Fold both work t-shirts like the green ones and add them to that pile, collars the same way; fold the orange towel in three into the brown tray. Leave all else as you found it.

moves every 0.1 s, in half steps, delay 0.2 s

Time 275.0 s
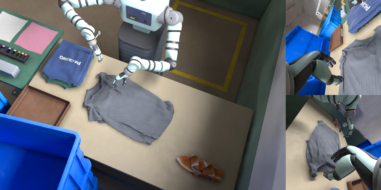C562 R442918543500600500548500412039t513513604i518565605m503565605e385870620 L483918488498596474595510530039t513487605i518435605m503435605e567911528

R484506512500526502500 L567506510512474501500e542518517
R486506512500526500500 L567506510512474503500
R486506512500526500500 L567506510512474503500
R484506512500526500500 L567506512512474501500
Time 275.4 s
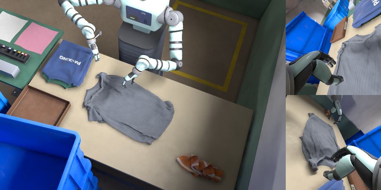C562 R438920545500600500529500404039t513513604i518565605m503565605e384870624 L497920490501598482587508549039t513487605i518435605m503435605e577915531

R486504512500526500500 L565506512512476501500
R486504512502524500500 L561506510510478501500
R489506511502522500500 L555504509510478501500
R489504509500518502500 L547504508508480501500
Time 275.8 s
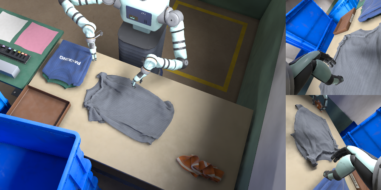C562 R434922547500600500509500400039t513513604i518565605m503565605e384870627 L512922493501600491575505566039t513487605i518435605m503435605e588917536

R491502507500516502500 L541504507506484501500e524506517
R493502507500514500500 L535502506506488501500
R495502507500510500500 L528500505506490501500
R495500505500508500500 L522500505504492500500
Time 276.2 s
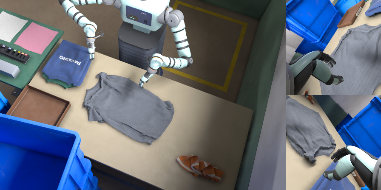C562 R431924549500600500493500400039t513513604i518565605m503565605e384871628 L524924495500600498564502577039t513487605i518435605m503435605e597918541

L514500504
hold
hold
hold
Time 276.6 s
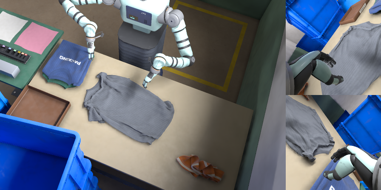C562 R431924550500600500488500401039t513513604i518565605m503565605e384871628 L527925496500600500560500580039t513487605i518435605m503435605e599918542

hold
hold
R500498502 L498498500
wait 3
B499503500
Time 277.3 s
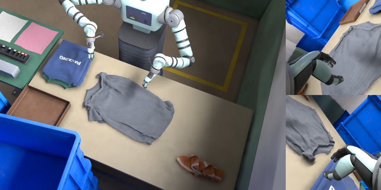C562 R430925550500600500488500401039t513513604i518565605m503565605e384871628 L527925495500600500560500580039t513487605i518435605m503435605e599918541

B495511500
B490522500
B485533500
B481543500
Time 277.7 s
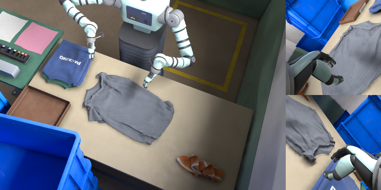C562 R432925550501600500488500401039t513513604i518565605m503565605e386871628 L529925495501600500560499580039t513487605i518435605m503435605e601918541

B477550500
B475555500
B475556500
B475555500
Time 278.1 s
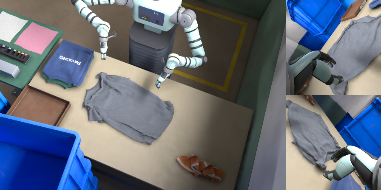C562 R459924551500600500488500401039t513513604i518565605m503565605e412871629 L556925496500600500560500580039t513487605i518435605m503435605e628918543

B477552500
B480546500
B483537500
B487527500
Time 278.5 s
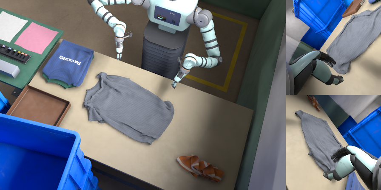C562 R482924552500600500488500401039t513513604i518565605m503565605e432871630 L579925497500600500560500580039t513487605i518435605m503435605e647918543

B493516500
R489500505
hold
hold
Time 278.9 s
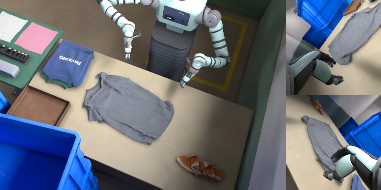C562 R494924553500600500488500401039t513513604i518565605m503565605e446870631 L590925498500600500560500580039t513487605i518435605m503435605e661917543

hold
hold
hold
hold
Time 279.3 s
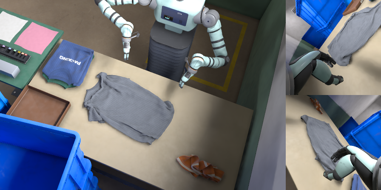C562 R492925552501600500488500401039t513513604i518565605m503565605e446871631 L588925498500600500560500580039t513487605i518435605m503435605e661918544

hold
hold
R500498500500496500500t500498500i500502500m500502500 L496498500t500495500i500504500m500504500
R502496496500492500500 L496498500500498500500i500505500
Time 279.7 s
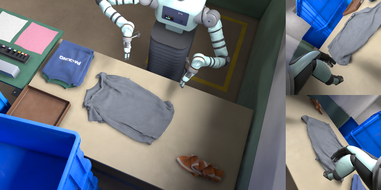C562 R493924552500600500488500401039t513513604i518565605m503565605e446870631 L589925498500600500560500580039t513487605i518435605m503435605e661918544

R503496494500488500500m500502500 L494498497t500495500m500505500
R503498492500486500500 L491498495500498500500t500496499i500501500m500501500
R501502492500484500500 L489500493500496500500t501489498i500505499m500503499
R501504490498480500500 L487502492500496500500t500498500i500501500m500501500
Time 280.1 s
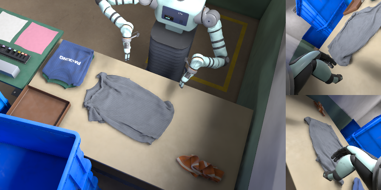C562 R493924551500600500495500400043t513512604i518567605m503567605e446870631 L588925497500600501559499581030t513482605i518439605m503439605e660918543

R501506488498478500500 L485506492498496500500t500495499i500504500m500502500
R502508486500476500500 L483508490498494500500t499505501i500499501m500500501
R502510484500474500500 L481510490500494502500
R502514484500472500500 L481512490500494502500t500505501i500498500
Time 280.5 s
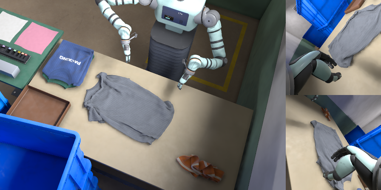C562 R493927548500600500513500401043t513512604i518567605m503567605e446871630 L584927494501600500556500583022t513476604i518442605m503441605e655918541

R502518486500472500500 L483516488500494500500
R502518486498472500500 L483518490500496500500
R504520486498472500500 L483520490498496500500
R504524486500472500500 L483522490498494500500
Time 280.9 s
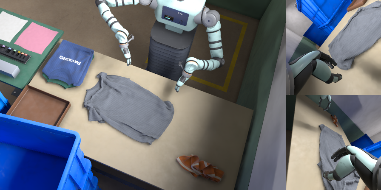C562 R493930545500600500532500405043t513512604i518567605m503567605e446873628 L580930492500600501553499585028t513481605i518441605m503440605e652919541

R504524486500472502500 L483524490500494500500
R504526486500472502500 L485526490500494500500
R504528486500472500500 L485528490500494502500
R504528486500474500500 L485530492500494502500
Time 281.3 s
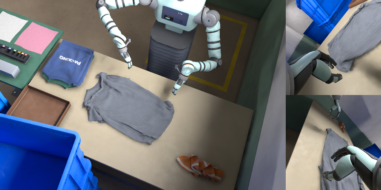C562 R493936541500600500551500414043t513512604i518567605m503567605e447876624 L576936489501600501549499587028t513481605i518440605m503440605e648921541

R504530486498474500500 L485530492498496500500
R506532487498472500500 L485530490498496500500
R505532489500472502500 L485532490500494500500
R503534488500472502500 L485534492500494500500
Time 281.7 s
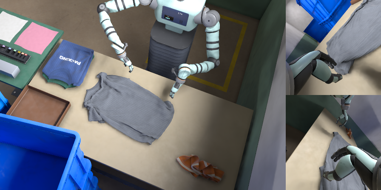C562 R494943538501600500568499427043t513512604i518567605m503567605e449882619 L572943486500600500546500589028t513481605i518440605m503440605e645923542

R503538488500474500500 L487536492500494500500
R505540489500476500500 L487538492500494502500
R505542491500478502500 L489542493
R505544493500480502500 L491544495498496500500
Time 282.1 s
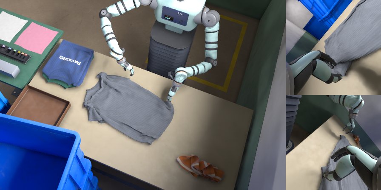C562 R494952535501600500582500442043t513512604i518567605m503567605e452889614 L569952484501600501541499591028t513481605i518440605m503440605e641924543

R505540493498484500500 L493538495498496500500
R503536494498486500500 L494534497500496500500
R502528498500490502500 L496526500
R504520499500492502500 L496518500
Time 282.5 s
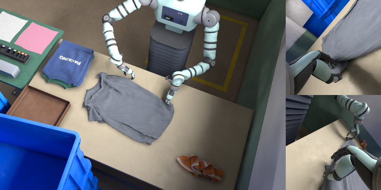C562 R495962532501600500589499455043t513512604i518567605m503567605e457896609 L566962482500600500539500592028t513481605i518440605m503440605e638925544

L500510500
R502500500
hold
hold
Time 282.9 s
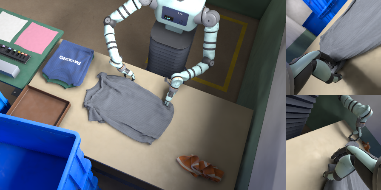C562 R495966532500600500591500459043t513512604i518567605m503567605e460900607 L566966482500600500538500592028t513481605i518440605m503440605e637926545

hold
R500498500
R499498496
R499498496
R499498496
R500498498
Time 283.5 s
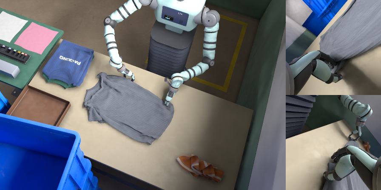C562 R495966531500600500591500459043t513512604i518567605m503567605e460900606 L566966482500600500538500592028t513481605i518440605m503440605e637926545

hold
hold
R502498502
R502500502 L500500500
R502502502 L500502500
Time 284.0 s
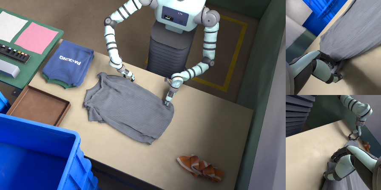C562 R494967531500600500591500459043t513512604i518567605m503567605e461900605 L566966482500600500538500592028t513481605i518440605m503440605e637926545

R502502500 L502504502
R502502500 L502504502
L502504502
L502504502500498500500m500499500
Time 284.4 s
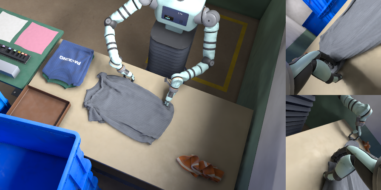C562 R495967531500600500591500459044t513511604i518567605m503567605e461900605 L566967482500600500538500592028t513481605i518440605m503441605e636926545

Rt500500501 L502504502
Ri500501501m500501501
L502504500
hold
Rt499499500
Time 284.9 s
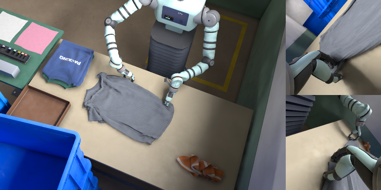C562 R495967531500600500591500459044t513511605i518568605m503567605e461900605 L566967482500600499537500593028t513481605i518440605m503440604e636926545

Lm500499502
hold
Ri500500499m500501500 Lm500498502
Rt500504500i500495500m500495500 L502504502t500494500i500504500m500503501
Lm500504501
Ri500495500m500495500 Li500504500
Rt500505500i500494500m500495500 Lt500495499i500504500m500504500
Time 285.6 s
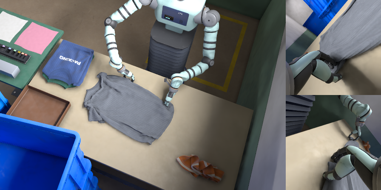C562 R495967531500600500591500459042t513511605i518566605m503566605e461900605 L566967482500600499537501593024t513479605i518442605m503442605e636926545

Ri500494500m500495500 Lt500495500i500504501m500504501
R502500502t500505500i500494500m500495500 Li500504500m500504501
Rt500506500i500494500m500495500 Lt500496500i500505500m500503501
R500502502t500506500i500493500m500495500 Lt500495500i500506500m500504501
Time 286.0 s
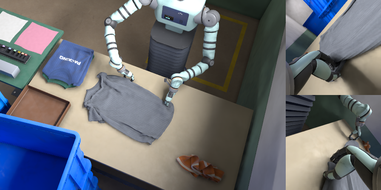C562 R495967531500600500591500459034t513513605i518561606m503560605e461900605 L566967482500600499537501593013t513473605i518447606m503448605e636926545

Rt500507500i500493500m500495500 Lt500495500i500505500m500504501
Rt500508500i500493500m500494500 Lt499494500i500506500m500504501
Rt500508499i500493499m500494499 Lt499493499i500507499m500505500
R502502500t500509499i500493499m500494499 Lt499492499i500507499m500499500
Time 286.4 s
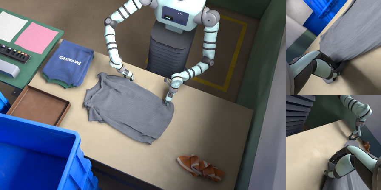C562 R494967531500600500591500459024t513517605i518553606m503554606e461900605 L566967482500600499537501593005t513470605i518452606m503452605e636926545

Rt500509499i500494500m500495500 Lt499492499i500507498
Ri500495500m500496500 Lt499496499m500499501
Rt500507499i500495499m500496500 Lt501485494i499510496m500504499
Rt500507500i500494499m500495500 Lt502475488i498517492m500508497
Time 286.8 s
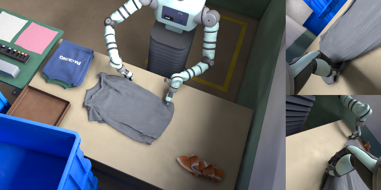C562 R494967531500600500591500459011t513524605i518546606m503547605e461900605 L566967482500600500537500593001t513468606i518455606m503453604e636926545

Rm500495500 Lt503467482i497522489m501510495
Rt500507500i500496499m500495500
Rt500508499m500495500
Rt500509499
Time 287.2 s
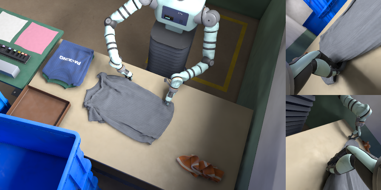C562 R494967531500600500591500459000t513528605i518540605m503542605e461900605 L565967482500600500537500593000t513468605i518456606m504456604e636926545

Rt500509499
R502502502t500510497i499497499m500496498
Rt502522491i498489495m501492495
Rt504532484i497482490m502489493
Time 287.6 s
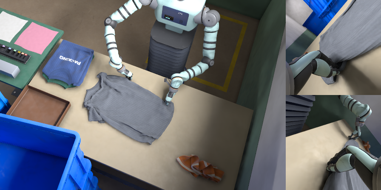C562 R494967531500600500591500459000t513530606i518540605m503540606e461900605 L566967482500600500537500593000t513468605i518456606m505456604e636926545

Rt504534483i497481490m502488493 L502506502
R502500500t504530484
L504504502
hold
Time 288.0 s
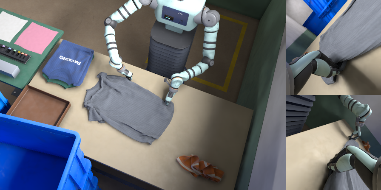C562 R494967531500600500591500459000t512536604i518536603m503540606e461900605 L566967482500600500537500593000t513468605i518456606m505456604e636926545

R502502502 L502504500
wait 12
R505498509 L505496505
R508494515 L507484509
R511488524 L508470513
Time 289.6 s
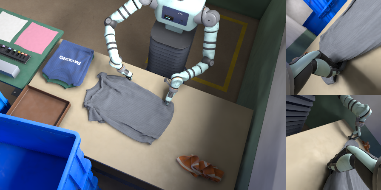C562 R495967531500600500591500459000t512536604i518537604m503540606e461900606 L566967482500600500537500593000t513468605i518456606m505456604e636926545

R512482532 L510460517
R513480538 L511460522500502500500
R515482540502502500500 L511466524
R515484542502506500500 L513474526
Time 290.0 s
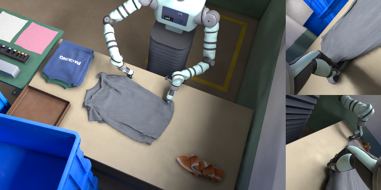C562 R496965535500600500591500459000t512536604i518536603m503541607e458899609 L567962484500600500537500593000t513468605i518456606m505457603e638927546

R513486542500508498500 L513478526
R513488544500510498500 L513480528
R513488544500510500500 L512482532
R511490544500508500500 L512486532
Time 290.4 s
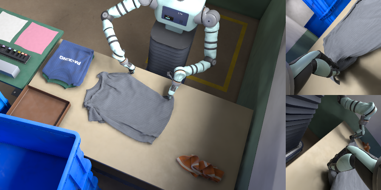C562 R499962544500600500590500456000t512537604i518536603m503541607e454896617 L570956490500600500538500592000t513468605i518456606m505457603e641928549

R511492542500508500500 L512490530
R508494533502508500500 L511494524
R505496525 L510496515
R504498513500502500500 L505498509
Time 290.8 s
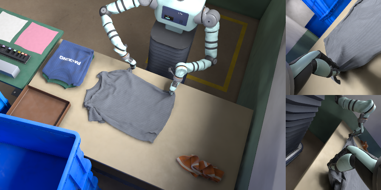C562 R501961553500600500586500449000t512537604i518536603m503542607e451893625 L572953496500600500538500592000t513468605i518456606m505457603e644930552

hold
hold
hold
hold
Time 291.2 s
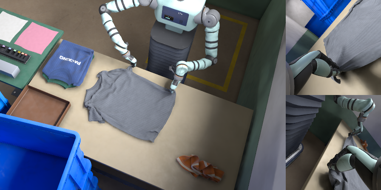C562 R502960557500600500585500447000t512537604i518536603m503542607e451892628 L573953498500600500538500592000t513468605i518456606m505457603e644931554

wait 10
R501490506500504500500 L504496502
R501482510500510500500 L503494506
R500474514500516500500 L503492510
R500468516500520500500 L504492513
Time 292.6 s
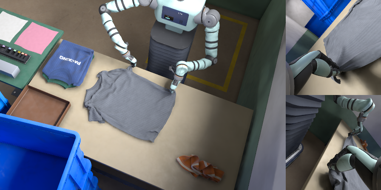C562 R502960557500600500584500446000t512537604i518536603m503542607e450892628 L573953498500600500538500592000t513468605i518456606m505457603e644931554

R500460518500524500500t505528485 L504492513500498502500e506500501
R500456518500526500500 L504490513
R502454514500528500500 L504490515
R503454510500528500500 L504492515
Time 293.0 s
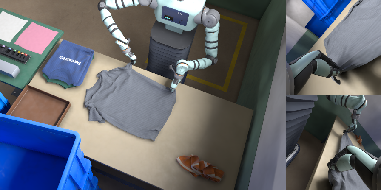C562 R501953560500600500575500434000t512537604i518536603m503542607e448886633 L573952501500600500538500593000t513468605i518456606m505457603e645932555

R501454506500528498500 L504494513
R501452504500528498500 L506494513
R502452502500528500500 L506494513
R502452500500528500500 L504494513
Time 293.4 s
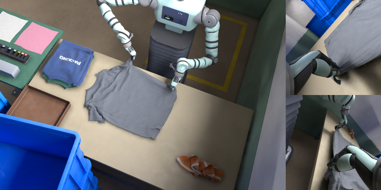C562 R501944562500600500559500420000t511538604i518536603m503544608e447880638 L574951503500600500537500593000t513468605i518456606m505457603e646932556

R502452500500528500500 L504494513
R502454500500528500500 L504494513
R502458502500526500500 L505496511
R502464502500522500500 L505496509
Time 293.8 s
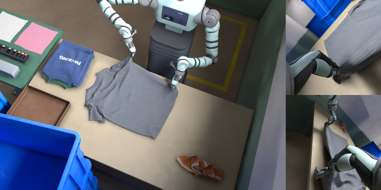C562 R501934562500600500541500409000t511539604i518536603m503544608e446876639 L575950506500600500537500593000t513468605i518456606m505457603e646933558

R502470502500516500500 L503496506
R502478502500512500500
L502498502
R502494500
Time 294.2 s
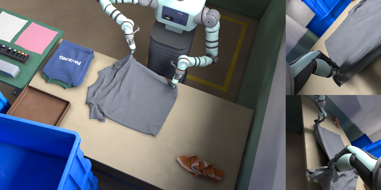C562 R501926562501600500525500403000t511539603i517536603m503544608e446872639 L575950508500600500537500593000t513468605i518456606m505457603e647934559

hold
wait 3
L504496502
hold
hold
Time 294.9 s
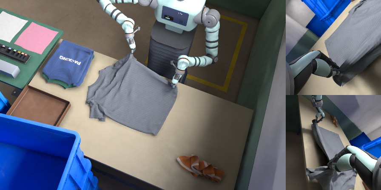C562 R501925562501600500522500403000t511539603i517536603m503544608e446872639 L575950508500600500537500593000t513468605i518456606m505457603e647934559

L502498500
hold
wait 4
R499498492500502502500
R496498481500504502500
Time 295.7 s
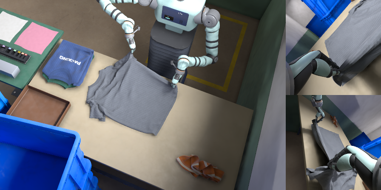C562 R501925562501600500522500403000t511539603i517536603m503544608e446872639 L575950508500600500537500593000t513468605i518456606m505457603e647934559

R495496473500506500500
R492496467500506500500
R490498463500508502500
R491498461500510502500
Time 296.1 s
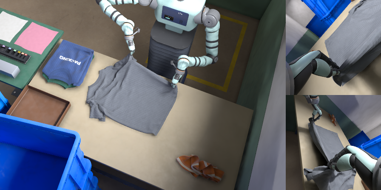C562 R500925557500600500519500402000t511539603i517536603m503544608e446874636 L575950508500600500537500593000t513468605i518456606m505457603e647934559

R492504463498512500500
R492514467498512500500
R493532473500510500500
R495546475500510502500
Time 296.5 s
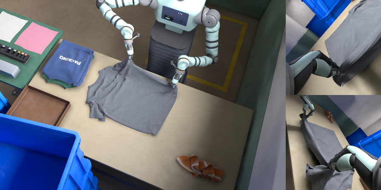C562 R498926548500600500511500401000t511539603i517536603m503544608e447878629 L575950508500600500537500593000t513468605i518456606m505457603e647934559

R495554477498512502500
R495556477498512500500
R495554477500510500500
R495548475500510502500
